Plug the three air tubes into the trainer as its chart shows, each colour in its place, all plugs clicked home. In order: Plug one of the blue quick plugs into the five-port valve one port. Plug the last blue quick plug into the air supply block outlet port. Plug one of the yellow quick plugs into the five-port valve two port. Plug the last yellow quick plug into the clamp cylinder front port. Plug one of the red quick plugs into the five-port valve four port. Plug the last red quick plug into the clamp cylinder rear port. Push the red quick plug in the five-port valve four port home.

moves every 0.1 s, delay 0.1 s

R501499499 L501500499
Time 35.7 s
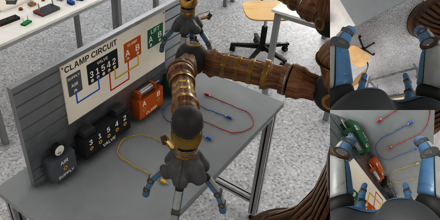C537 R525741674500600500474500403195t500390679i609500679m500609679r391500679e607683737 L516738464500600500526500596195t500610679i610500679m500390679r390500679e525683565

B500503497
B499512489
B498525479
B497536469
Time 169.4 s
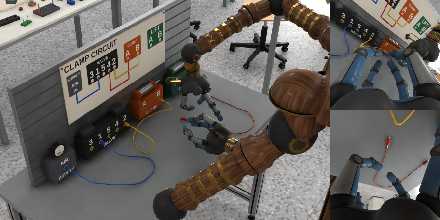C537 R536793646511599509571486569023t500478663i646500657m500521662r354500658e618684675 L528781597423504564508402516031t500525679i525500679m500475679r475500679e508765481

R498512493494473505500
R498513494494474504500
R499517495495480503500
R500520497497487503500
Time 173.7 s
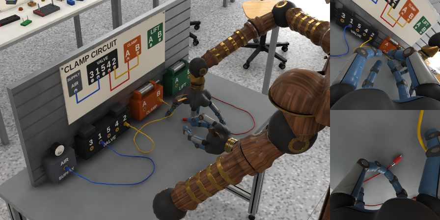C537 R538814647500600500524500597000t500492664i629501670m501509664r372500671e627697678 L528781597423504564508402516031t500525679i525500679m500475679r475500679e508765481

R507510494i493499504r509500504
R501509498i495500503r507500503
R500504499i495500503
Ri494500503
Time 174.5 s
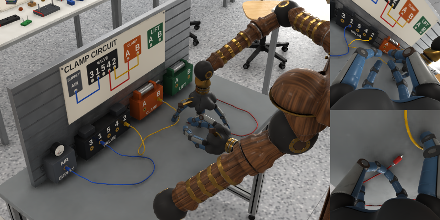C537 R542816644500600500524500597000t500492664i622500674m501509664r378500674e628698679 L528781597424505564507401515031t500525679i525500679m500475679r475500679e507764480

R493483497500499500500t500493498i508500496m499505497r484500491 L480498502511510483500
R484473494500497500500t500487498i521500487m500512498r483500489 L478498502513513480500
R478473492500496500500t500486500i517500489m500513500r482500487 L476499502514513479500
R477480492500496500500t500492501i515500488r487500490e481496493 L476499502514513479500
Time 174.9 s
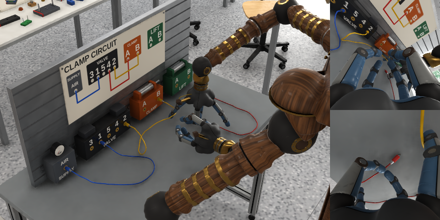C537 R537808642500600500521500598013t500483662i634500667m500516661r365500666e624693678 L519781600437511577482402498031t500525679i525500679m500475679r475500679e498753465

R485489495i509500493m500504501r492500494e487500495 L476499503514514479500
Rr496500497e495501498 L477499503514514480500
L481499503511511483500
L486499502508509487500
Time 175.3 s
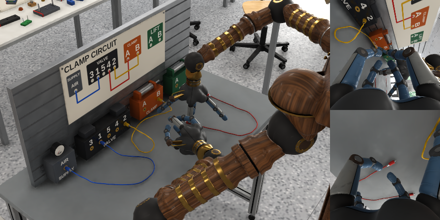C537 R532804641500600500518500598024t500478663i646500657m500522663r355500658e621692677 L510781602453510588454412486031t500525679i525500679m500475679r475500679e495745452

R501499500 L493499500505505493500
L498500499
L501500500500501500500
hold
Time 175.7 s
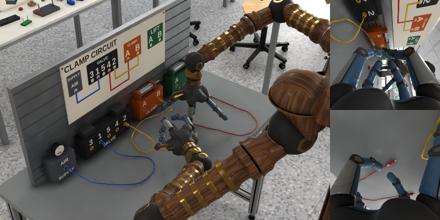C537 R532804641500600500518500598024t500478663i646500657m500522663r354500658e621692677 L507781602461508592443420483031t500525679i525500679m500475679r475500679e496742446

hold
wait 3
R502499500 L502499500
hold
hold
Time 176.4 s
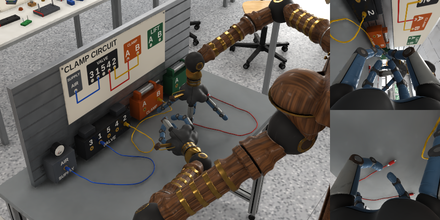C537 R532804641500600500518500598024t500478663i646500657m500522663r354500658e622692677 L507781603462509592443420484031t500525679i525500679m500475679r475500679e496742447

hold
R495511507501506500500
R490522514501511500500
R490526514500511500500
R492524511500508500500
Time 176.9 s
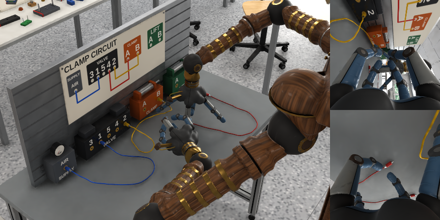C537 R529810645500600500528500596024t500478663i646500657m500522663r354500658e619698675 L507781603462509592443420484031t500525679i525500679m500475679r475500679e496742447

R496519506501504501500
R500514501
R502507499
R502502499500500500500
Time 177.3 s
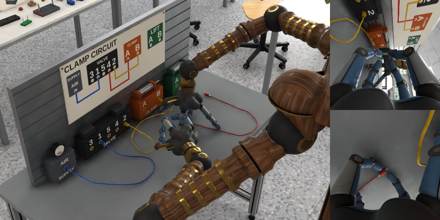C537 R527818647500600500534500594023t500479662i646500657m500522662r354500658e617702674 L507781603462509592443420484031t500525679i525500679m500475679r475500679e496742447

hold
R501501500
Rt500502501m500498501 L501499500
Rt500504501m500496501
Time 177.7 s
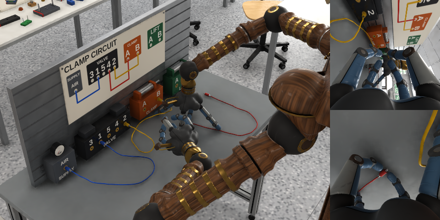C537 R527818647500600500534500594023t500479662i646500657m500521662r354500658e617702674 L507781603462509592443420484031t500525679i525500679m500475679r475500679e496742447

Rt500504500m500496500
Rt500505500m500495500
Rt500505500m500495500
hold
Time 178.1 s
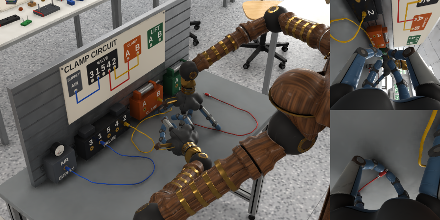C537 R527818647500600500534500594010t500486662i646500657m500516662r354500658e617702674 L507781603462509592443420484031t500525679i525500679m500475679r475500679e496742447

Rt500499500m500501500
Rt500501499i498500502m500498498r501500501
Rt500503498i495500505m500495496r505500504
Rt500504497i492500506m500493495r509500508
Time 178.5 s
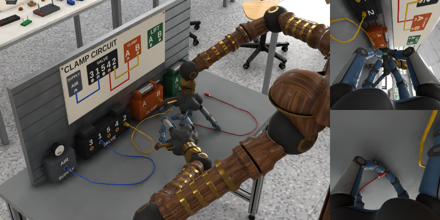C537 R527818647500600500534500594010t500486662i646500658m500515662r354500658e617702674 L507781603462509592443420484031t500525679i525500679m500475679r475500679e496742447

Ri492500507m500493496
Ri492500506
R501499500i492500506r508500507
R501495500i490500507r509500507
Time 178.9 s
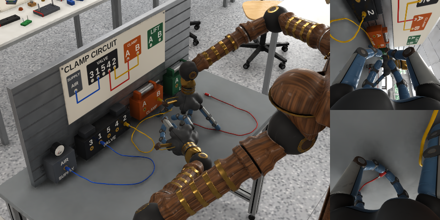C537 R527818647500600500534500594008t500487661i637500665m500514661r357500661e617702674 L507781602462508592443420484031t500525679i525500679m500475679r475500679e496742447

R502489499i493500505r510500508
R502476499499500500500t500504498r510500507
R500463497497501501500
R495457491488503505500
